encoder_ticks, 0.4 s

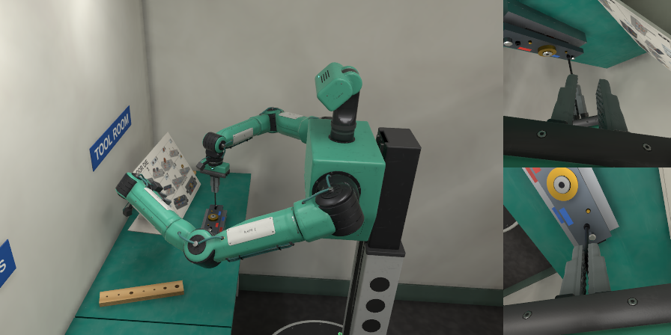R joints 66 60 -72 119 -102 92 -16, 494 -288 152, 0 0 -100, 95 -30 0, 4. L joints 64 2 -52 55 -83 88 81, 654 -120 195, -36 -68 -64, 67 -67 33, 22. Torso joints 673. Base. Camera 247 1253 1071, 6 -88 -46, -100 -8 3
2798,2730,1225,3401,886,3100,1869,4,2780,2070,1451,2678,1099,3048,2968,22,673,0,0,2048

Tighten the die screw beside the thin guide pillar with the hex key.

2825,2735,1190,3401,895,3083,1234,0,2780,2070,1451,2678,1099,3048,2967,22,674,0,0,2048
